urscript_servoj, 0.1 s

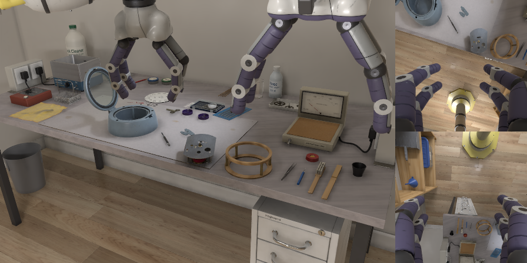R joints 127 26 -96 78 -60 106 135, 698 -201 400, 0 0 -100, -16 99 0, 202, tips 29 -117 235, 29 116 235, -29 116 235, -29 -116 235. L joints 122 24 -109 63 -69 95 -35, 873 306 297, 11 6 -99, 34 -94 -1, 121, tips 29 76 235, 29 -71 235, -29 -71 235, -29 71 235. Torso joints 448. Camera 95 -378 642, 75 51 -43, 55 -84 -4
servoj([2.2137, 0.4510, -1.6795, 1.3539, -1.0498, 1.8517, 2.3579]) # right
rq_move(0) # right
set_thumb([0.029, -0.117, 0.235]) # right
set_index([0.029, 0.116, 0.235]) # right
set_middle([-0.029, 0.116, 0.235]) # right
set_ring([-0.029, -0.116, 0.235]) # right
servoj([2.1213, 0.4239, -1.8977, 1.0987, -1.2091, 1.6568, -0.6140]) # left
rq_move(102) # left
set_thumb([0.029, 0.076, 0.235]) # left
set_index([0.029, -0.071, 0.235]) # left
set_middle([-0.029, -0.071, 0.235]) # left
set_ring([-0.029, 0.071, 0.235]) # left
set_torso([0.448])

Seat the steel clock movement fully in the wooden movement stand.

servoj([2.2131, 0.4528, -1.6790, 1.3544, -1.0494, 1.8505, 2.3576]) # right
servoj([2.0729, 0.3887, -1.9093, 1.0715, -1.2559, 1.5853, -0.5828]) # left
rq_move(113) # left
set_thumb([0.029, 0.075, 0.235]) # left
set_index([0.029, -0.063, 0.235]) # left
set_middle([-0.029, -0.063, 0.235]) # left
set_ring([-0.029, 0.063, 0.235]) # left
